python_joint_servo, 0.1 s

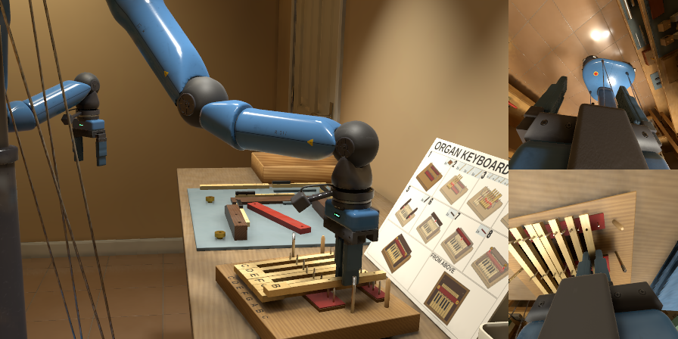R joints 90 35 54 0 -89 -57, 79 -771 928, 0 0 -100, -55 -83 0, 11. L joints 0 -13 123 0 -109 0, 345 216 956, 0 0 -100, 0 -100 0, 94. Torso joints 806. Base. Camera -739 -1146 1300, 80 56 -21, 57 -82 2
right.servo_j([1.572, 0.612, 0.939, 0.000, -1.550, -0.988])
right.gripper.move(0.011)
left.servo_j([0.001, -0.232, 2.142, 0.000, -1.910, -0.001])
left.gripper.move(0.094)
torso.move(0.806)
base.move(0.000, 0.000, 0.000)

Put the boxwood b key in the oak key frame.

right.servo_j([1.572, 0.615, 0.917, -0.001, -1.530, -0.988])
right.gripper.move(0.000)
